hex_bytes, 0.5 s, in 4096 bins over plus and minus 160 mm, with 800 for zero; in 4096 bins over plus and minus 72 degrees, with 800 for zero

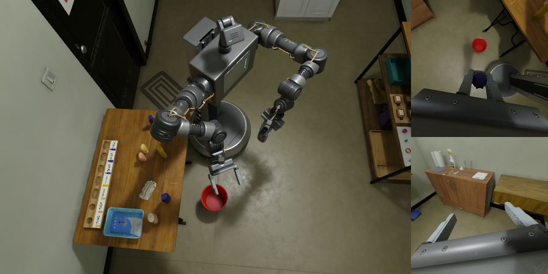R 38 1212 235, 29 37 -88, -90 -21 -39, 110. L 244 1319 556, -33 91 -26, -62 0 79, 28. Base. Camera 2344, -5 93 37, 100 5 0

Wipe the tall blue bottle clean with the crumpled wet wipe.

800800800800800800000800800800800800800DCE9167FC7D5
